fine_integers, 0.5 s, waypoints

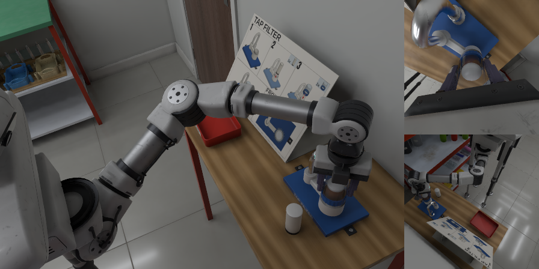R 794 -166 127, 0 0 -100, 71 -70 0, 57. Camera 394 -480 840, 21 66 -72, 89 -44 -14
79362,-16581,12698,-28987,-12073,35,5717

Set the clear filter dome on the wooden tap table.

79321,-16578,12888,-21967,-22552,-98,4764
